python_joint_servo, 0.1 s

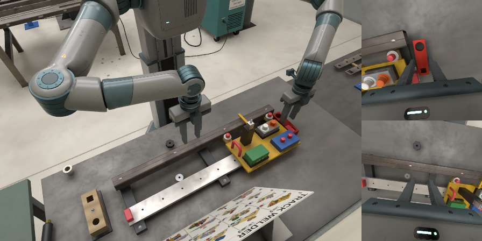R joints 78 44 -93 120 -103 85 -101, 507 -197 178, 0 0 -100, 5 100 0, 42. L joints 78 44 -109 99 76 -65 54, 575 269 56, 0 0 -100, 11 99 0, 45. Torso joints 830. Base. Camera 926 -448 835, -58 30 -76, 51 86 -5
right.servo_j([1.364, 0.772, -1.616, 2.092, -1.797, 1.481, -1.762])
right.gripper.move(0.042)
left.servo_j([1.369, 0.761, -1.911, 1.730, 1.323, -1.130, 0.940])
left.gripper.move(0.045)
torso.move(0.830)
base.move(0.000, 0.000, 0.000)

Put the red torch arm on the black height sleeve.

left.servo_j([1.352, 0.754, -1.913, 1.715, 1.313, -1.118, 0.939])
